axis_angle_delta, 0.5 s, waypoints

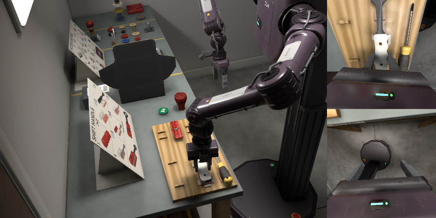R 253 -208 933, 0 17 -98, 17 -97 -17, 110. L 436 317 908, 0 -1 -100, -100 -1 0, 37. Base. Camera 553 1126 1851, 0 -79 -62, -99 8 -10

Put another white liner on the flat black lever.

right position: 0.0 0.0 0.0; rotation: -0.87 -0.39 0.31 0.3
left position: 0.0 0.0 -0.4; rotation: 0.12 -0.06 0.99 0.7; gripper: 2.6
base: 0.0 0.0 0.0
